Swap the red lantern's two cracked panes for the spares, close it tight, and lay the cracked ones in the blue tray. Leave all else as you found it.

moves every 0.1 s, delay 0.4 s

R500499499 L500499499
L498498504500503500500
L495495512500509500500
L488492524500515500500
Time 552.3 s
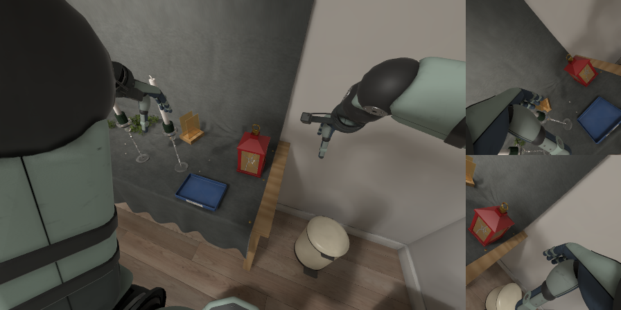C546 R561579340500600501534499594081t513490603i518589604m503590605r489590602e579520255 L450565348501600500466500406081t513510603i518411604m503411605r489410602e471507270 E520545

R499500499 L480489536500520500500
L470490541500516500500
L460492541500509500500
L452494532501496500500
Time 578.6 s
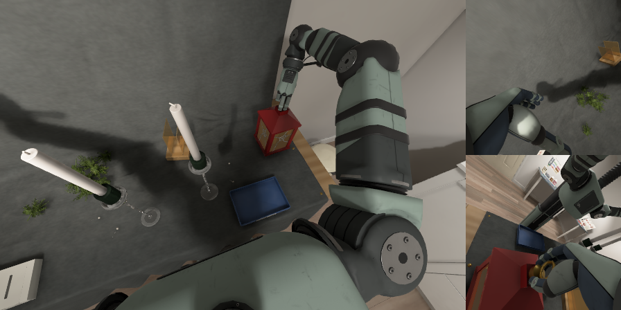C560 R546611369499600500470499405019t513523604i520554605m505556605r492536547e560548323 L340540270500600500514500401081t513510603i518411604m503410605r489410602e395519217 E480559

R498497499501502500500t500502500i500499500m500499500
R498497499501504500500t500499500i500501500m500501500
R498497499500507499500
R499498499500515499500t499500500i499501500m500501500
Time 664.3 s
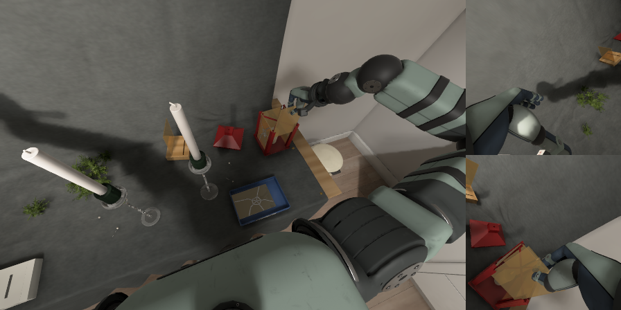C559 R550611359496600508465491593000t513533604i520542606m506542605r492536547e613561289 L340540271500600500514500401081t513510603i518411604m503410605r489410602e394519217 E480559

R501528499
R501523499501499501500
R501517498
R501511498
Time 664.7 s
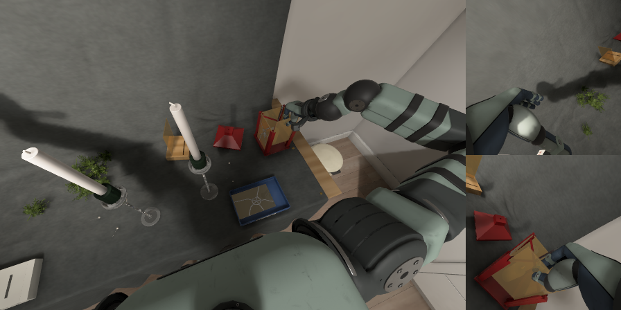C559 R550625359496600508465491593000t513533604i520542606m506542605r492536547e613565289 L340540271500600500514500401081t513510603i518411604m503410605r489410602e394519217 E480559

R500505499
hold
hold
hold
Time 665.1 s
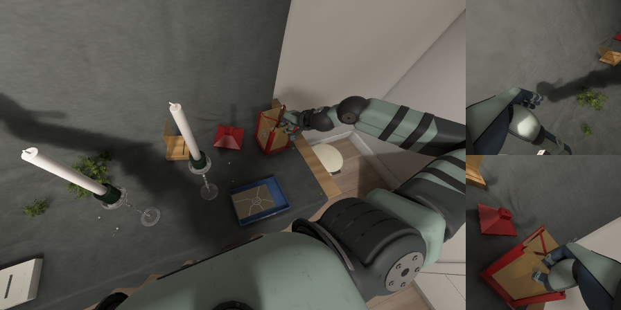C559 R551633358496600508465490593000t513533604i520542606m506542605r492536547e614567289 L340540271500600500514500401081t513510603i518411604m503410605r489410602e394519217 E480559

Rt502517493i498491497m499492496
Rt499500500i500499500m500499500
Rt500499500i500501500m500501500
R500497499500499500500
R501489499t500500499i500501500m500501499
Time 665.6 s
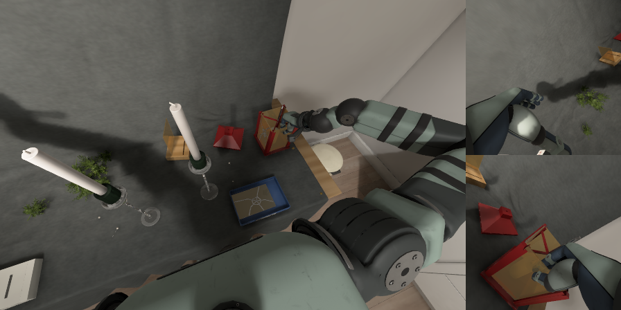C559 R550634358496600508465490593000t513532604i520542606m506542605r492536547e614567289 L340540271500600500514500401081t513510603i518411604m503410605r489410602e394519217 E480559

R500479498500500500500i500501500m500501499
R496467494499504500500t500496500i499505500m500505500
R492457488499508500500t500492500i500512500m500510500r500499504
R487451481499512501500t500489500i500514500m500512500r500498505
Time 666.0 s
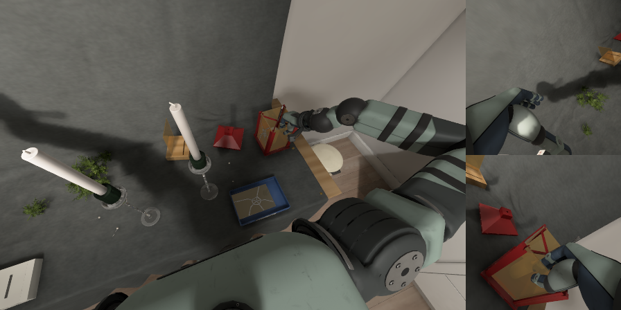C559 R551632359496600508464490593001t513530604i520544606m506544605r492536547e614567289 L340540271500600500514500401081t513510603i518411604m503410605r489410602e394519217 E480559

R483450476498517501500t500489500i500513499m499512500r500498506e482454515
R481450475498522501500t500493500r500499505e468436518
R479453476498527501500t500497501e454422515
R479463482498531502500t500500501i500501500r500500502e440416506
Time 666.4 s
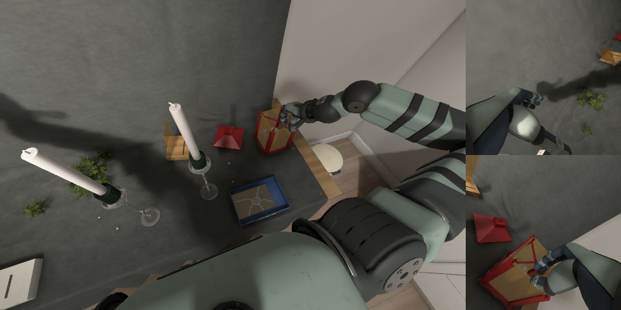C559 R547615354495600508474491596017t512523604i520553606m506552605r492535550e612560290 L340540271500600500514500401081t513510603i518411604m503410605r489410602e394519217 E480559

R481475490498534503500m500501500e430423497
R485488498499535504500t500501500r500500501e427440494
R488499505500535504500e430461499
R493512513500535504500e433481509
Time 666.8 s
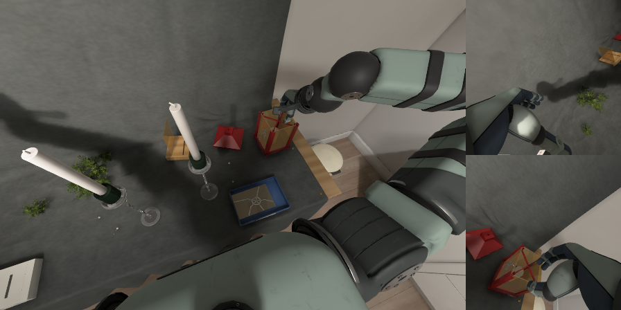C559 R538596345495600507511493599031t512517605i520561605m505560605r492534555e594529296 L340540271500600500514500401081t513510603i518411604m503410605r489410602e394519217 E480559

R496525520501535504500e436497517
R500537527501532504500e443513527
R502544531502529503500
R505544530502524503500
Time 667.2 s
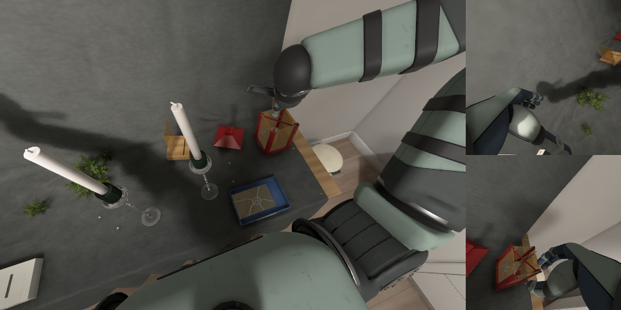C559 R532595347493599509560496580030t512518605i520560605m505561605r492534555e565511296 L340540271500600500514500401081t513510603i518411604m503410605r489410602e395519218 E480559

R506540526502518502500
R506530519502512501500
R504519512501508501500
R502509505
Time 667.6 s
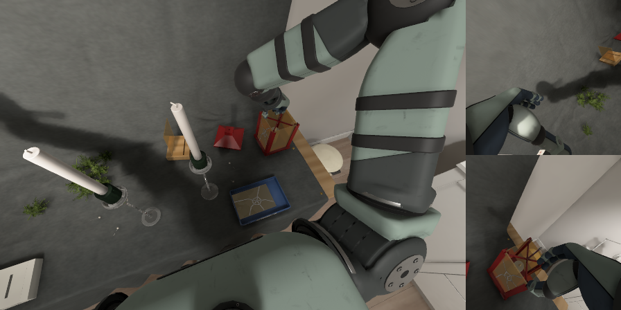C560 R532613359493599514588499547030t512518605i520560605m505561605r492534555e546521309 L340540271500600500514500401081t513510603i518411604m503410605r489410602e395519217 E480559

hold
hold
hold
hold
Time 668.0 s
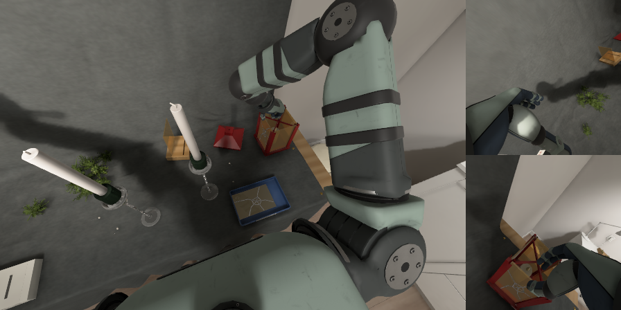C560 R533623366494599516594500535030t512518605i520560605m505561605r492534555e541529315 L340540270500600500514500401081t513510603i518411604m503410605r489410602e395519217 E480559

hold
R502500500
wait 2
R502499499
hold
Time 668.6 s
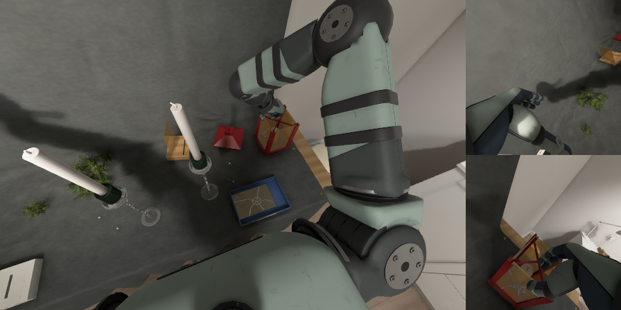C560 R533623366494599516593500536030t512518605i520560605m505561605r492534555e541529315 L340540271500600500514500401081t513510603i518411604m503410605r489410602e395519217 E480559

hold
R501508498t500504500i500498500m500497500
R500517498t500505500i500496500m500496500
R500520498t500505500m500496500
R501518498500499500500t500505500i500496500m500496500
R501517498t500505500i500496500m500496500
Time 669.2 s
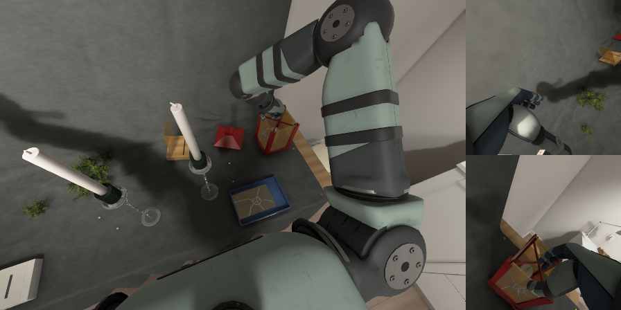C559 R534624366494599516593500535029t512518605i520560605m505560605r492534555e541530315 L340540271500600500514500401081t513510603i518411604m503410605r489410602e395519217 E480559

R501514499i500496500m500496500
R501508499t500505500i500496500m500496500
R502502500t500505500i500496500m500496500
Rt500505500i500496500m500496500
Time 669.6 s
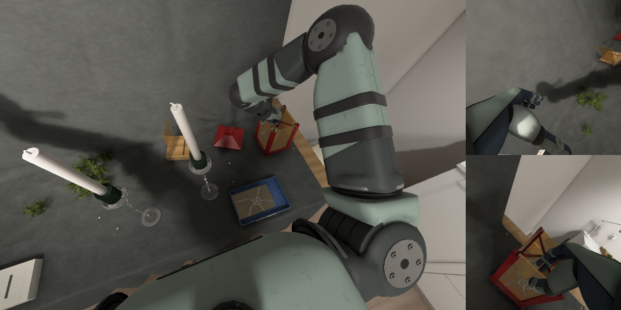C560 R533632365494599516593500536018t513524605i520555605m505555605r492534555e539535318 L340540271500600500514500401081t513510603i518411604m503410605r489410602e395519217 E480559

R502500499t500505500i500496500m500496500
Rt500505500i500496500m500496500
Rt500505500i500496500m500495500
Rt500500499i500495500m500495500
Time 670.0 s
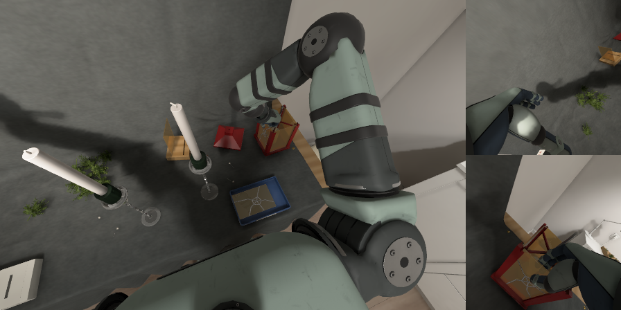C560 R533634365494599516593500536008t513530605i520551605m505550605r492534555e539536319 L340540271500600500514500401081t513510603i518411604m503410605r489410602e395519217 E480559

Ri500495500m500495500
Rt500504499i500498500m500499500
Rt501519494i499496498m500495497r500500499
Rt503531486i497491495m499490493r500500497
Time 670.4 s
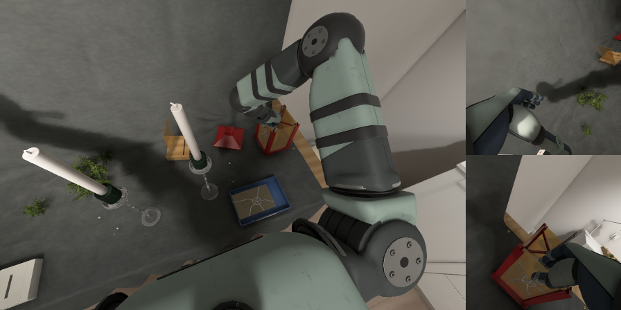C559 R533634365494599516593500536001t513533605i520546605m505546606r492534555e539536319 L340540271500600500514500401081t513510603i518411604m503410605r489410602e395519217 E480559

Rt505536479i496485492m499485490
Rt505534480
Ri497484492m500484490r500500498
Ri495485492r500500498
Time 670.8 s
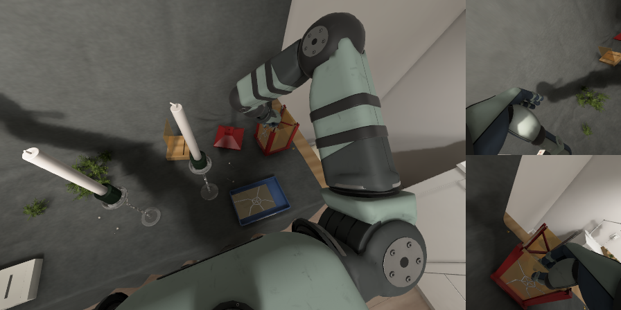C559 R533634365494599516593500536000t513535605i520545605m505545605r492534554e539536319 L340540271500600500514500401081t513510603i518411604m503410605r489410602e395519217 E480559

R502497500r500500498
R502489500
R502477499r500500498
R502464499
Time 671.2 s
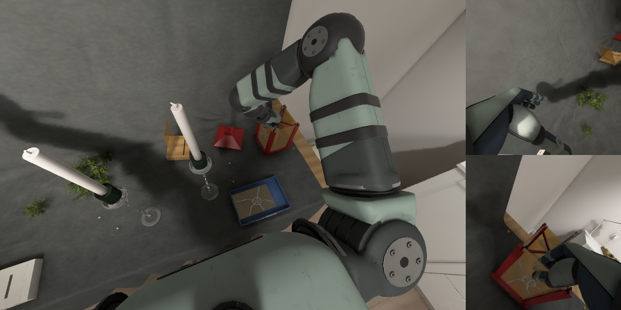C560 R533634365494599516593500536000t513535605i519545605m505545605r492534552e539536319 L340540271500600500514500401081t513510603i518411604m503410605r489410602e395519217 E480559

R502455499
R501451499r500501498
R501451499
R501453500e498475477
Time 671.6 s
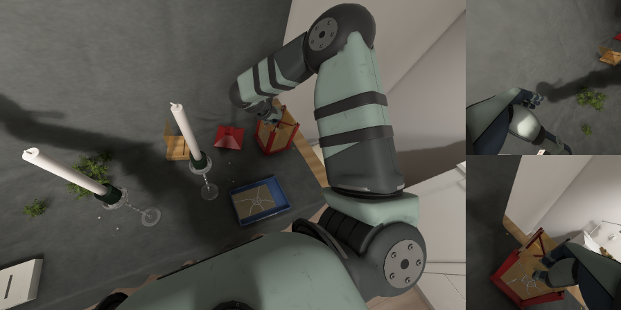C560 R533626365494599516593500536000t513535605i519545605m506545605r492534549e541531316 L340540271500600500514500401081t513510603i518411604m503410605r489410602e395519217 E480559

R500457500
R500463499r500501499
R500470498500499501500
R495478495500493502500
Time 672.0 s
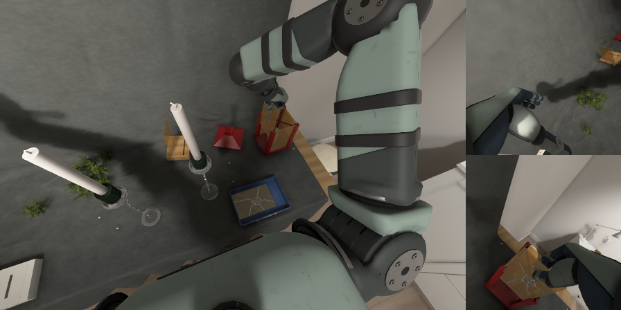C559 R533605365494599516593500536000t513535604i519545605m506545605r492535548e542519307 L340540271500600500514500401081t513510603i518411604m503410605r489410602e395519217 E480559

R489486490499486502500
R480498484498476503500e520492491
R474507479497469505500e527495495
R473513476496465505500e529498496
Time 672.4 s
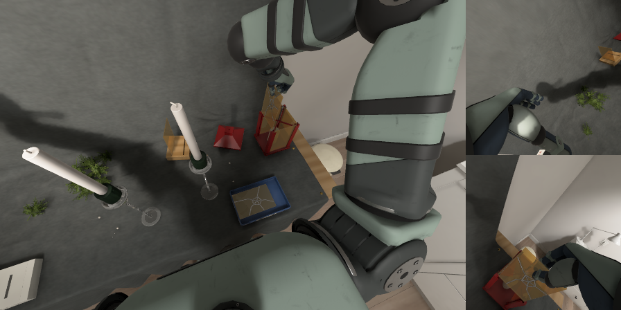C560 R532592364492598515592501540000t513535604i519545605m506545605r492536547e544512300 L340540271500600500514500401081t513510603i518411604m503410605r489410602e395519217 E480559

R475515476495463505500
R480516476494463504500
R485515475494464503500
R489515475493464503500
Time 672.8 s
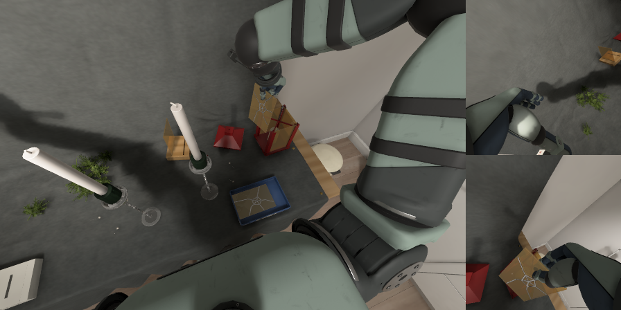C559 R521594356483598506566507574000t513535604i519545605m506545605r492536547e554510296 L340540271500600500514500401081t513510603i518411604m503410605r489410602e395519217 E480559

R492516475493463502500
R495516474493463501500
R497515474493463500500
R498515474494463499500
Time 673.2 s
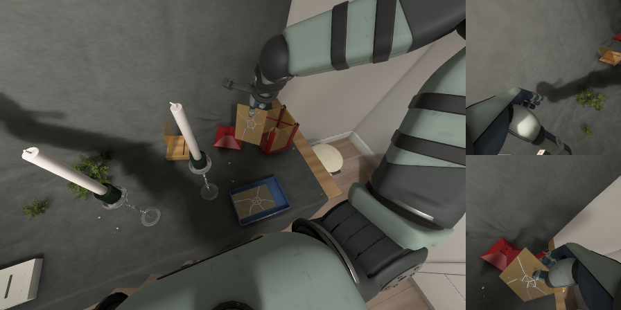C559 R513601345480597486518517597000t513535604i519545605m506545605r492536547e567512296 L340540271500600500514500401081t513510603i518411604m503410605r489410602e395519217 E480559

R498515473494463498500
R499515473494463497500e504511511
R501515473495463497500
R504515473495463496500
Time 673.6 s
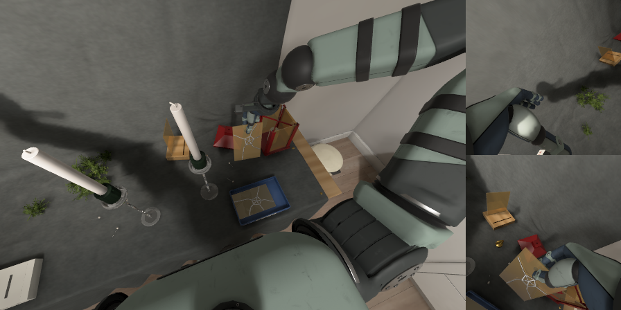C559 R511608334494595470465526590000t513535604i519545605m506545605r492536547e576518299 L340540271500600500514500401081t513510603i518411604m503410605r489410602e394520217 E480559

R508515472496463495500
R512516471497463495500
R516515470498463495500
R522515469498464494500
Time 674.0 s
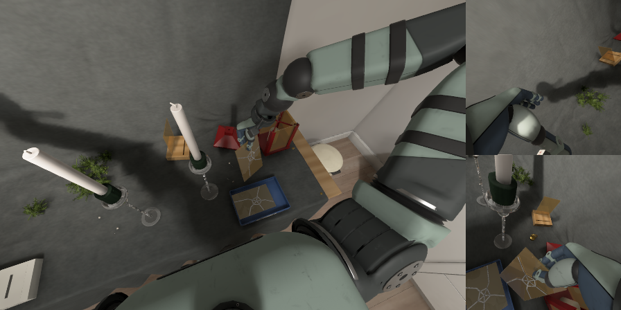C559 R512615322518592465425535556000t513535604i519545605m506545605r492536547e576521302 L340540271500600500514500401081t513510603i518411604m503410605r489410602e395519217 E480559

R527516469499464494500
R527517473500468495500
R523518478500474496500
R515518485500483497500
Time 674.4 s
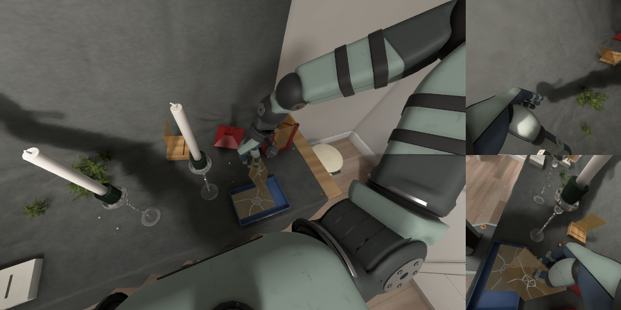C559 R519622310542588479411544508000t513535604i519545605m506545605r492536547e571521304 L340540271500600500514500401081t513510603i518411604m503410605r489410602e395519217 E480559

R509516492500491499500
R504510497500496500500
R502503499
hold
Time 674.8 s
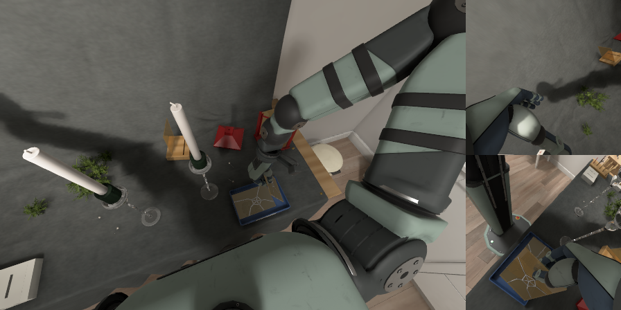C559 R528630301552585497417550474000t513535604i519545605m506545605r492536547e566521307 L340540271500600500514500401081t513510603i518411604m503410605r489410602e395519217 E480559

hold
R503505500500498500500
R505512502500496500500
R504516502
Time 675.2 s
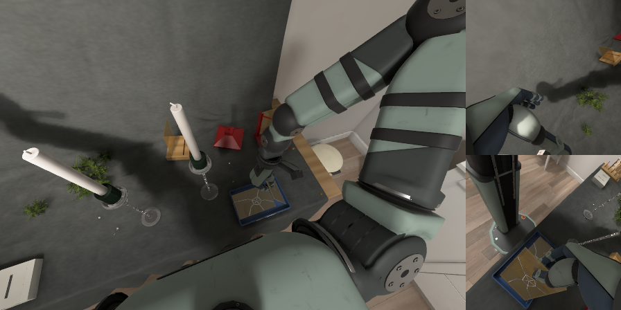C559 R529632300552585499418550471000t513535604i519545605m506545605r492536547e565523308 L340540271500600500514500401081t513510603i518411604m503410605r489410602e395519217 E480559

R503515500
R502509499
hold
hold
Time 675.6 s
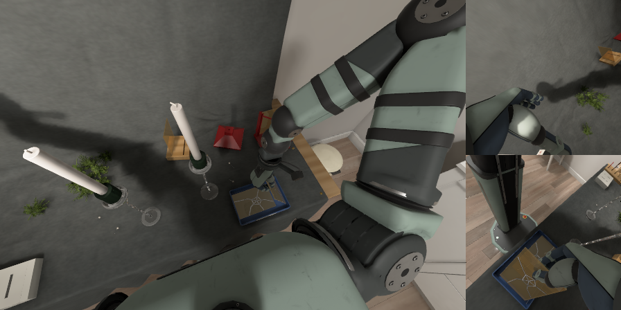C559 R530637301552585501419550468000t513535604i519545605m506545605r492536547e564526311 L340540271500600500514500401081t513510603i518411604m503410605r489410602e395519217 E480559

hold
R501500500t503526487i498488494m498487492
R500501501t501509497i500496499m499496498
R499502500t500499500i500501500m500501500
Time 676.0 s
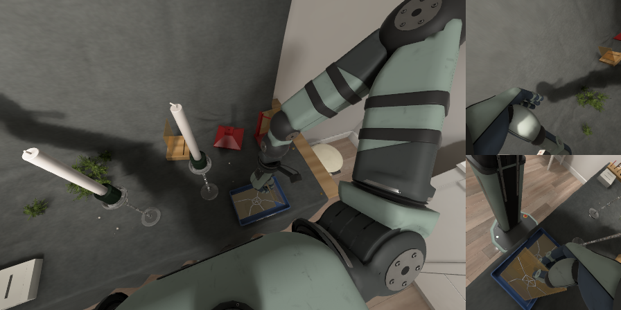C559 R531639301552585501419550468000t513535604i519545605m506545605r492536547e563527313 L340540271500600500514500401081t513510603i518411604m503410605r489410602e395519217 E480559

R498502498500501500500
R497503497i499501500m500501500
R495505497500501500500t500500499
R492508497t500498500i500503500m500503500
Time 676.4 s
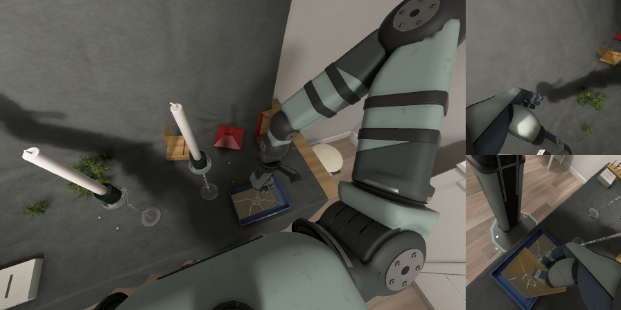C559 R530640301552585501419550468000t513534605i520546605m506546605r492536547e562528313 L340540271500600500514500401081t513510603i518411604m503410605r489410602e395519217 E480559

R489511495500501501500t500492499i500507499m500507499r500499502
R486514494499502505500t500489499i500511499m500510499r500499504
R485516494498502508500t500488500i500512500m500511500r500499504
R486518494497501509500t500488500i501513500m500511500r500499505
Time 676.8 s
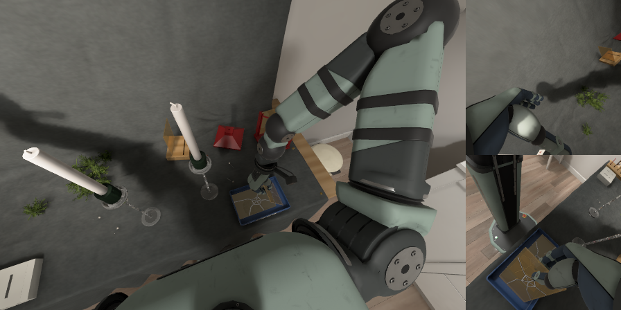C559 R527642300552585500419550469002t513533605i519548606m506547605r492536547e558530315 L340540271500600500514500401081t513510603i518411604m503410605r489410602e395519217 E480559

R488520494497500510500t500488501i501511501m500510501r500499505
R490519496497500509500t500488500i501511500m499511500
R493518496498500507500t500488500i500510500m499512500
R495517497499500504500t500490500i500509500m499512500r500500501
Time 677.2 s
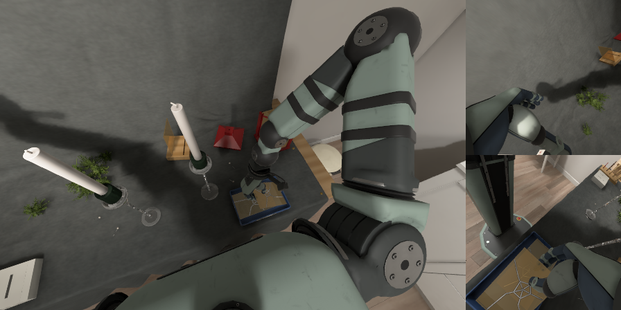C559 R521649298544590497414541470028t513520604i519561605m506560605r492534551e557537320 L340540271500600500514500401081t513510603i518411604m503410605r489410602e395519217 E480559

R496515498t500493500i500505500m500506500
R498512499500500501500i500501500
R500509498
R501506499
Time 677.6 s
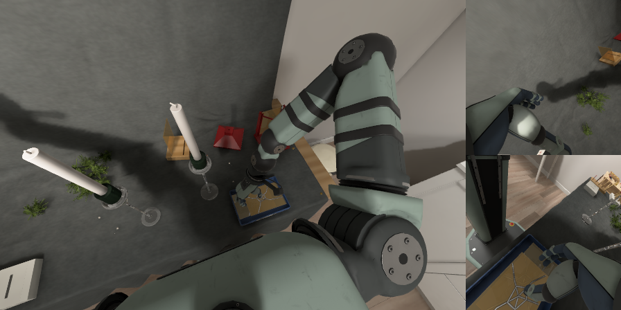C559 R516657296535593493410532469055t513507605i520574605m505574605r492533555e557547324 L340540271500600500514500401081t513510603i518411604m503410605r489410602e395519217 E480559

R500502499
R499499498
R498497498
hold
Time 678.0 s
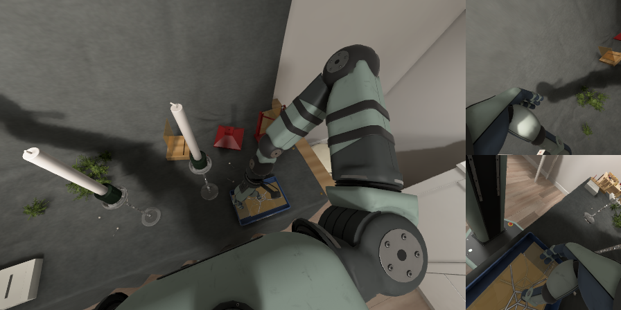C559 R515662296535594493410531469060t513503605i520575605m505576605r492533555e556551325 L340540271500600500514500401081t513510603i518411604m503410605r489410602e395519217 E480559

hold
hold
R501489500t500502500i500498500m500498500
R500478502t500505500i500495500m500495500
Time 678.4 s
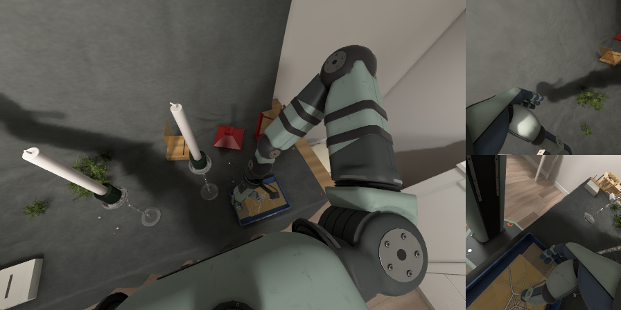C559 R514661296535594493410531469060t513503605i520575605m505576605r492533555e555550325 L340540271500600500514500401081t513510603i518411604m503410605r489410602e395519217 E480559

R498467512500501501500t500509500i500492500m500492500
R495460523500501502500t500511500i500490500m500490500
R492457536501502503500t500511500i500490500m500489500
R489459544501502503500t500508499i500496499m500496499
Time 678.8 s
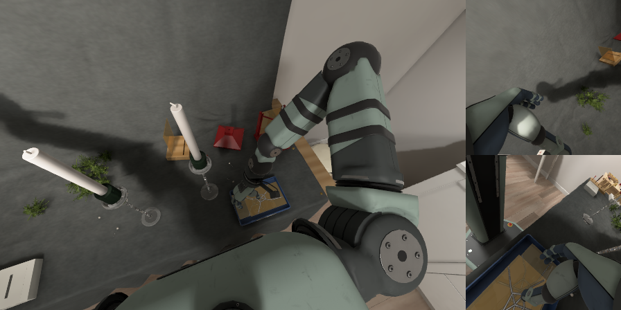C560 R514657296534594494410531469057t513505605i520574605m505574605r492533555e556546323 L340540271500600500514500401081t513510603i518411604m503410605r489410602e395519217 E480559

R485463548500503504500t500498500i500499500m500499500e508486490
R480467549501503505500t500499500i500498500m500498500e501494496
R473474549501503505500t500502500i500499500m500499500e490500502
R466480547501504505500t501517497i499492499m500492498r500501499
